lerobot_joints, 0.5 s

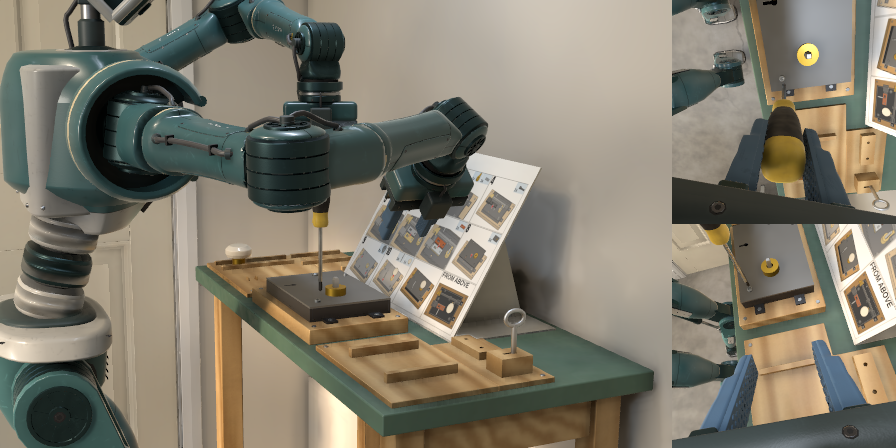R joints 82 77 -79 106 -53 74 114, 409 -259 192, 0 67 -74, 100 1 0, 48. L joints 120 3 -101 95 -60 78 157, 355 -76 236, -1 -3 -100, 94 -34 0, 29. Torso joints 430. Base. Camera -223 -1514 477, 38 90 -20, 92 -39 0
{"right_j1.pos": 82.2, "right_j2.pos": 77.1, "right_j3.pos": -79.5, "right_j4.pos": 106.4, "right_j5.pos": -53.1, "right_j6.pos": 73.6, "right_j7.pos": 114.2, "right_grip.pos": 43, "left_j1.pos": 119.7, "left_j2.pos": 3.1, "left_j3.pos": -100.6, "left_j4.pos": 95.3, "left_j5.pos": -60.2, "left_j6.pos": 77.9, "left_j7.pos": 156.6, "left_grip.pos": 26, "t1.pos": 430.0, "forward.pos": 0.0, "left.pos": 0.0, "turn_left.pos": 0.0}

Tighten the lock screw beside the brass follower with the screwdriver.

{"right_j1.pos": 82.2, "right_j2.pos": 77.1, "right_j3.pos": -79.5, "right_j4.pos": 106.4, "right_j5.pos": -53.1, "right_j6.pos": 73.6, "right_j7.pos": 114.2, "right_grip.pos": 43, "left_j1.pos": 120.6, "left_j2.pos": 2.3, "left_j3.pos": -102.1, "left_j4.pos": 95.5, "left_j5.pos": -59.3, "left_j6.pos": 78.0, "left_j7.pos": 163.0, "left_grip.pos": 1, "t1.pos": 430.0, "forward.pos": -0.1, "left.pos": 0.2, "turn_left.pos": 0.0}
